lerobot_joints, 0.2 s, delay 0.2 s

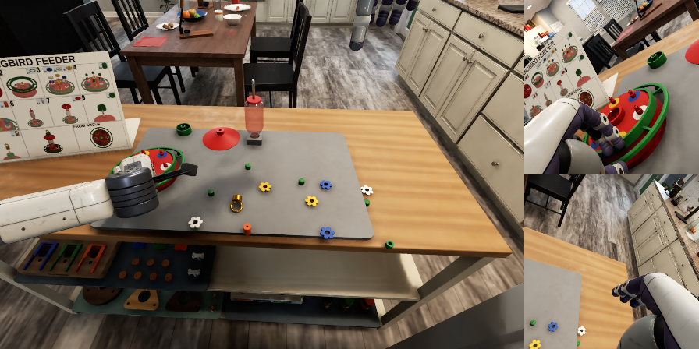R joints 139 29 -97 96 96 -102 85, 500 -120 444, 0 0 -100, 91 -42 0, 96, tips 15 -12 123, 21 106 124, 4 106 125, -13 107 122, -28 104 102. L joints 64 61 -81 127 15 -94 96, 532 303 76, 29 18 -94, -81 -48 -34, 13, tips 15 -33 124, 24 -61 126, 6 -61 125, -10 -40 66, -21 -39 60. Torso joints 648. Base. Head 2 46. Camera 130 4 540, 69 3 -72, 4 -100 0
{"right_j1.pos": 138.6, "right_j2.pos": 29.2, "right_j3.pos": -96.9, "right_j4.pos": 95.9, "right_j5.pos": 96.2, "right_j6.pos": -102.2, "right_j7.pos": 85.4, "right_grip.pos": 100, "right_thumb_x.pos": 14.9, "right_thumb_y.pos": -12.1, "right_thumb_z.pos": 123.1, "right_index_x.pos": 21.1, "right_index_y.pos": 105.7, "right_index_z.pos": 124.2, "right_middle_x.pos": 4.0, "right_middle_y.pos": 106.3, "right_middle_z.pos": 125.3, "right_ring_x.pos": -12.5, "right_ring_y.pos": 106.7, "right_ring_z.pos": 121.6, "right_little_x.pos": -28.1, "right_little_y.pos": 104.4, "right_little_z.pos": 102.2, "left_j1.pos": 63.5, "left_j2.pos": 61.1, "left_j3.pos": -80.6, "left_j4.pos": 127.0, "left_j5.pos": 15.2, "left_j6.pos": -93.5, "left_j7.pos": 96.3, "left_grip.pos": 13, "left_thumb_x.pos": 15.3, "left_thumb_y.pos": -33.0, "left_thumb_z.pos": 124.2, "left_index_x.pos": 24.2, "left_index_y.pos": -60.7, "left_index_z.pos": 125.8, "left_middle_x.pos": 6.3, "left_middle_y.pos": -60.9, "left_middle_z.pos": 125.1, "left_ring_x.pos": -9.7, "left_ring_y.pos": -40.3, "left_ring_z.pos": 66.2, "left_little_x.pos": -21.4, "left_little_y.pos": -38.7, "left_little_z.pos": 59.8, "t1.pos": 647.7, "forward.pos": 0.0, "left.pos": 0.0, "turn_left.pos": 0.0, "pan.pos": 2.4, "tilt.pos": 46.2}

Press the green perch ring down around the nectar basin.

{"right_j1.pos": 138.6, "right_j2.pos": 29.1, "right_j3.pos": -97.0, "right_j4.pos": 95.8, "right_j5.pos": 96.2, "right_j6.pos": -102.2, "right_j7.pos": 85.4, "right_grip.pos": 100, "right_thumb_x.pos": 14.9, "right_thumb_y.pos": -12.0, "right_thumb_z.pos": 123.1, "right_index_x.pos": 21.1, "right_index_y.pos": 105.6, "right_index_z.pos": 124.2, "right_middle_x.pos": 3.9, "right_middle_y.pos": 106.3, "right_middle_z.pos": 125.3, "right_ring_x.pos": -12.6, "right_ring_y.pos": 106.7, "right_ring_z.pos": 121.6, "right_little_x.pos": -28.1, "right_little_y.pos": 104.3, "right_little_z.pos": 102.2, "left_j1.pos": 62.3, "left_j2.pos": 60.9, "left_j3.pos": -81.0, "left_j4.pos": 125.6, "left_j5.pos": 13.8, "left_j6.pos": -92.0, "left_j7.pos": 96.8, "left_grip.pos": 13, "left_thumb_x.pos": 15.2, "left_thumb_y.pos": -32.9, "left_thumb_z.pos": 124.2, "left_index_x.pos": 24.2, "left_index_y.pos": -60.7, "left_index_z.pos": 125.8, "left_middle_x.pos": 6.3, "left_middle_y.pos": -60.9, "left_middle_z.pos": 125.1, "left_ring_x.pos": -9.7, "left_ring_y.pos": -40.4, "left_ring_z.pos": 66.3, "left_little_x.pos": -21.2, "left_little_y.pos": -38.6, "left_little_z.pos": 59.8, "t1.pos": 647.7, "forward.pos": -0.1, "left.pos": 0.0, "turn_left.pos": 0.0, "pan.pos": 2.4, "tilt.pos": 46.2}
